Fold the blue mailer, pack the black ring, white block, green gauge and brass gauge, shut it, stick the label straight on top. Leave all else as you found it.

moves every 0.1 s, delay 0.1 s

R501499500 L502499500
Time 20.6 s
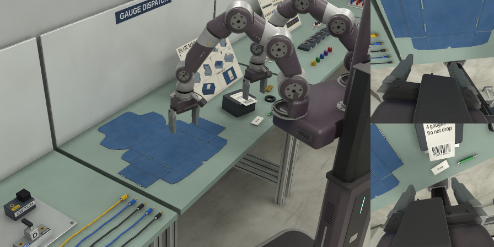C532 R580754727500600500580500561094e617640710 L502742638500600500580500560094e547631634

R505498499500494500500 L506499508500504500500
R510497499500484501500 L513500521500509500500
R515495499501473501500 L521500534500514500500
R519494499501465500500 L527501545500519500500
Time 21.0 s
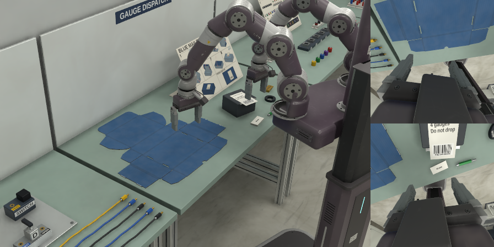C532 R583753727499600501563500578094e619638710 L507742647500600499587500549094e549630639

R520493499501461500500 L530501550500522500500
R520493499501461500500 L531502551501523500500
R521492498502461500500 L531502550501523500500
R521493497502460500500 L530502550501522499500
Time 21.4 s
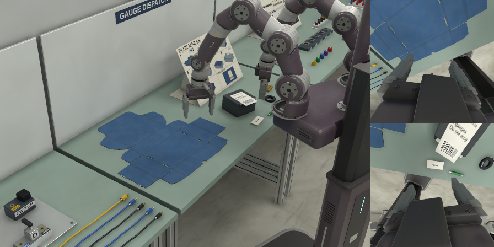C532 R592750727497600502508498600094e625633709 L519744670499600499599501517094e555629652

R520493498502460499500 L530502551501522499500
R520493499502461499500 L530502552501522499500
R518494499501466499500 L531502552502523499500
R514495498501474499500 L531502552502523499500
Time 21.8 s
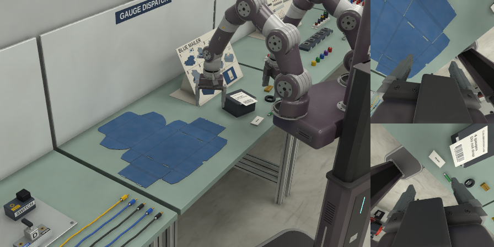C532 R599748726497600504457495590094e629629708 L530745690500600499599500488094e560631661

R509497499501484499500 L530502551501522500500
L529502551501522500500
L529502552502523499500
R501499499500500500500 L530502552501523499500
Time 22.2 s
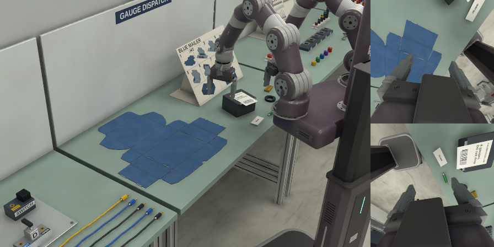C532 R602747726497600504440495580094e632628708 L544746716500600499587500451094e568636677

L530502551501522499500
L530502551502522499500
L526502544502520500500
L520501534501515500500
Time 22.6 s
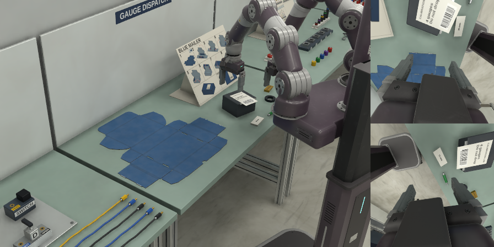C532 R602747726497600504439495579094e632628708 L556747737500600499567500425094e575644689

L512500521501509499500
L505500508
hold
L500499499501500500500
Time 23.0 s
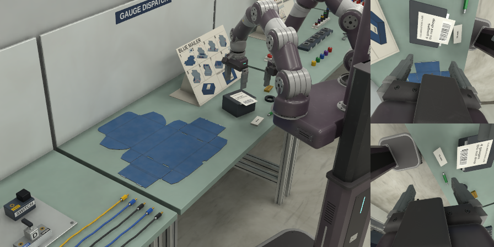C532 R602747726497600504439495579094e632628708 L559748743500600500561499420094e577647692

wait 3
L501499499
hold
R501499498
hold
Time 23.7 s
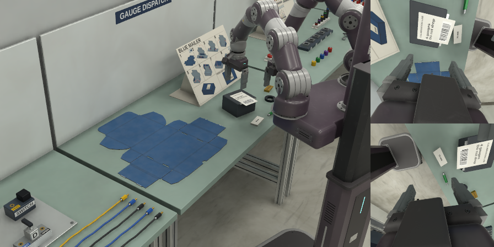C532 R602747726497600504440495579094e632628708 L559747743500600500560500420094e577647691

hold
B500501501
B501507504
R500499499 B502518509
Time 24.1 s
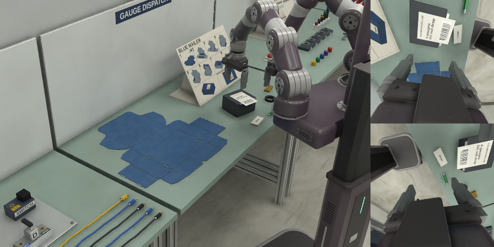C532 R601747725496600504439495579094e631627707 L558747742500600500561500421094e575647690

B503529515
B505540521
B506549526
B506556529
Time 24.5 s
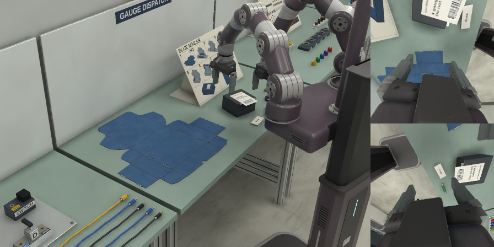C532 R585747716496600504435495576094e618628700 L541747730500600500565500424094e564647682

B506561532
B506563533
L501498498 B506563533
B506561532
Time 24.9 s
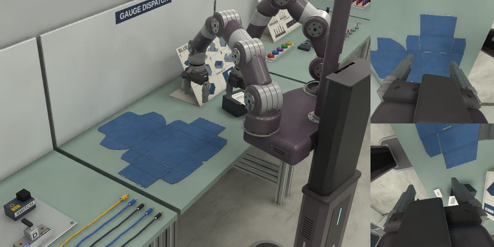C532 R552747692496600503427495568094e584627679 L507747701500600500573500431094e532647654

B506556530
B506549526
B505541522
B503531516
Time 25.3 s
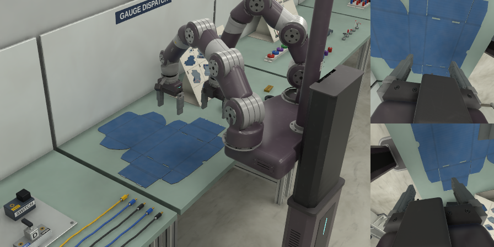C532 R529747672496600503422495562094e563627662 L483747678501600501578500438094e513647633

B502519510
B501508504
hold
hold
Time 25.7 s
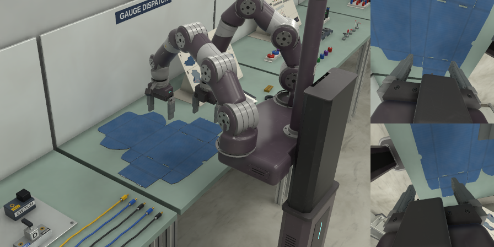C532 R525747667496600503421495561094e558627658 L479747672500600500579500439094e509647628

hold
hold
hold
hold
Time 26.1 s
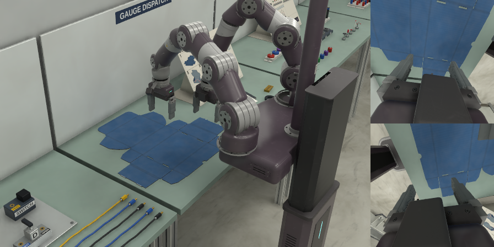C532 R524747667496600503421495561094e558627658 L479747673500600500579500439094e509647628

hold
hold
R501501500 L501501500
R501508499e499509500 L501507499e499509500
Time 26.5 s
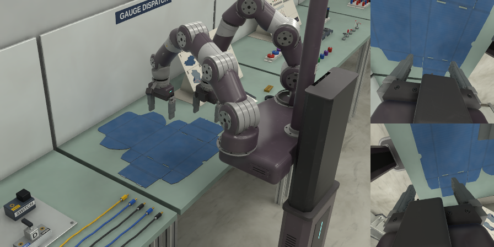C532 R525747668496600503421495561094e558628658 L479748673500600500579500439094e509647628

R500516499e500517500 L500516499e500517500
R500521499e499522500 L500522499e499523501
R501524499e496524501 L501525499e499524502
R501523499e497522501 L501523499e499523501
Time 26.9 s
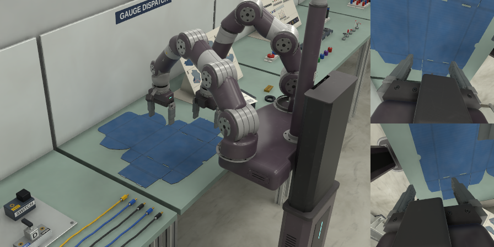C532 R525757667496600503421495561094e557637658 L479757673500600500579500439094e509656628

R501520500e500521500 L501519499e500521500
R501518500e502520500 L501517499e500520500
R501514499e504517499 L501514499e501518499
R500506499e503510499 L501507500e501511499
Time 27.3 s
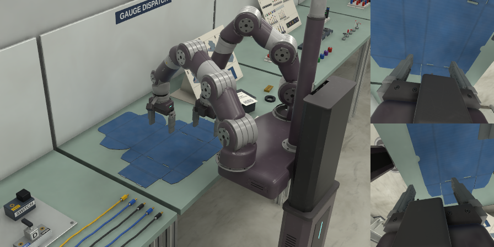C532 R525765668496600503421495561094e558645658 L479765673500600500579500439094e509665628

hold
R501500499
hold
hold
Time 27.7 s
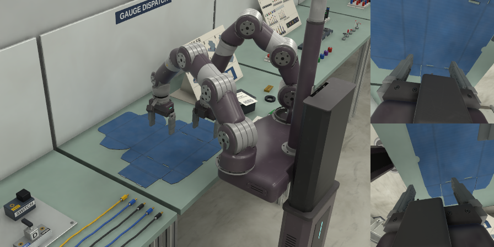C532 R525765667496600503421495561094e558646658 L479766673500600500579500439094e509665628

R498508496 L497508500
R496517492 L494517501
R494525489 L492525502
R493531488 L491530503
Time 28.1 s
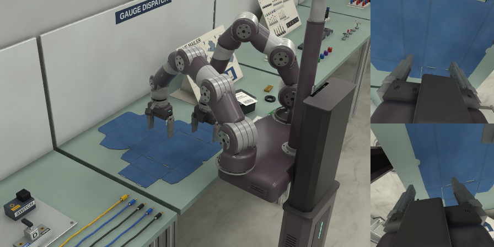C532 R523772665496600503421495561094e552651657 L476773674500600500579500439094e507671630

R495534490 L494533502
R497534493501499501500 L497533501
R499528496 L499527500
R501520498 L501519499
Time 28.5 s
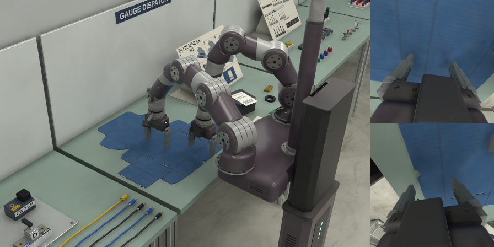C532 R521786661496600504420495560094e545660656 L474786674501600500579499439094e504680633

R501514499 L501513499
R501509500 L501509499
R501504500500500500500 L501505499
hold
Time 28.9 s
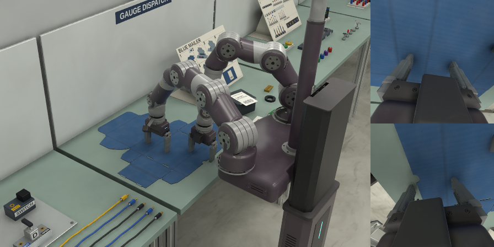C532 R521791661496600503420495560093e542666656 L474790674500600500579500439094e503684634

hold
R497501503 L501509498
R494500505 L501512497
R490499508 L502513496500501500500
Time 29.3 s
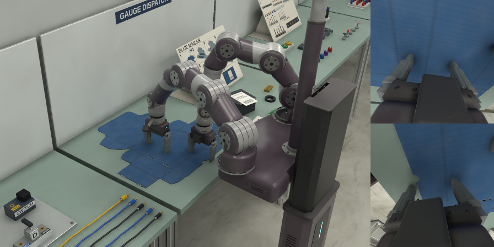C532 R521791661497600503420496560094e541666657 L474790674500600501579500439094e503685634

R489500509 L504513495
hold
R494499504
R494499504501500502500
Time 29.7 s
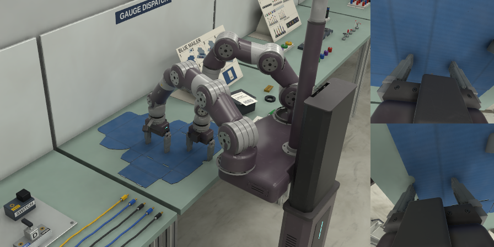C532 R519791663498600502420497560094e540667658 L474790674500600501579501439093e503685634

hold
hold
R494496504
R494493504502500503500
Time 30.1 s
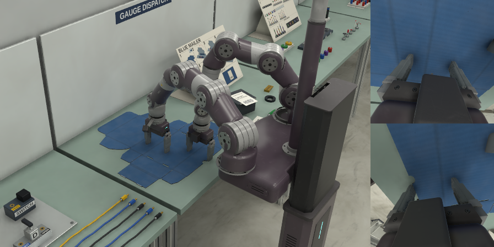C532 R519791663497600502420497560094e540667658 L474790674500600501579501439093e503685634

R493489504503500504500 L505513495
R493486504503500504500 L505513495499502500500
R491483505503500504500
R490482506503500504500
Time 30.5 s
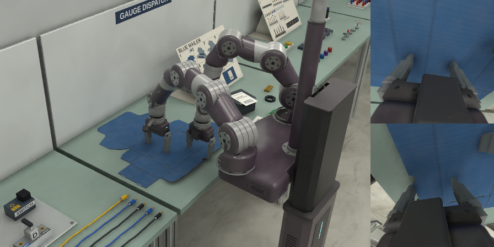C532 R519787664495600505420493560094e542664657 L474790674500600500579501439093e503685634

R488482507503500505500 L504513495
R489484506503500505500
R499497500501500503500 L503513496500500499500
R511511496499501500500 L502513497
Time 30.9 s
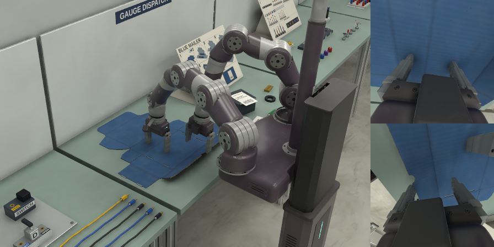C532 R518782664491599507420488559094e547660656 L474790675500600501579500439093e503685634

R522520508498501497500
R525521523498500497500 L501513497
R513515524 L502513497
R498505517 L503513496499501500500
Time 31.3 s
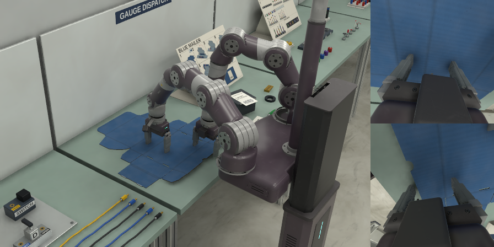C532 R526790671494600504420493560094e545665663 L474790675500600501579500439093e503685634

R493496509501500501500
R495490504502500502500
R493485504503500504500
R492482505503500504500
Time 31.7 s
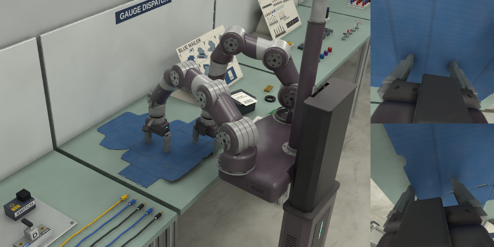C532 R525788673493600506421491560094e546664664 L474790675500600500579501439093e503685634

R490481506502500503500
R489481507502500503500
R487482509503500504500
R485483510503500504500
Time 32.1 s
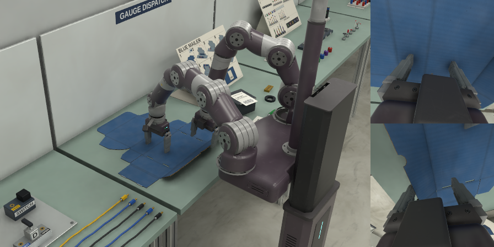C532 R522779676488599509421485560094e552657663 L474790675500600500579501439093e503685634

R483485512503500504500
R483487513503500504476
R485492511
R488498508501500502460
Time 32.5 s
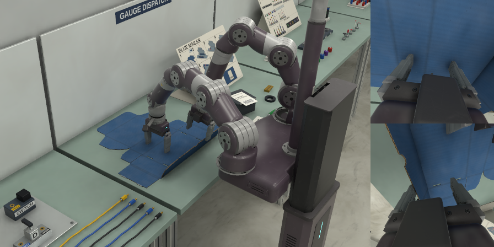C532 R517775679484598512422480559074e553655663 L474790675500600500579501439093e503685634

R489503507501501502474
R487506509502501502490
R485510511503500503500 L502513496
R485514511503500504500
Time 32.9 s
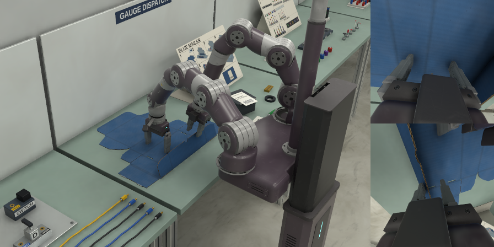C532 R511777683482597514422477559040e551659665 L474790675500600500579501439093e503685634

R486517510 L502513497500500500500
R488517508 L501513497
R496503503
R504488498 L501511497
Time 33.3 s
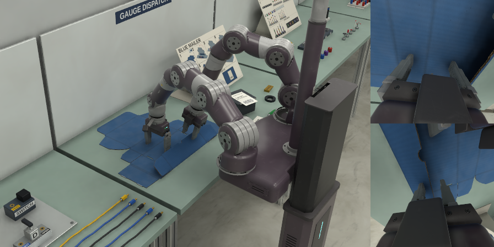C532 R509781685480597515423475559040e549663666 L474790675500600500579501439093e503685634

R517471496499500498500 L501501498
R527459494497504497511 L501487498500496500460
R522466495493523499500 L501471499500476500460
R513478496491543501500 L502458499500456500475
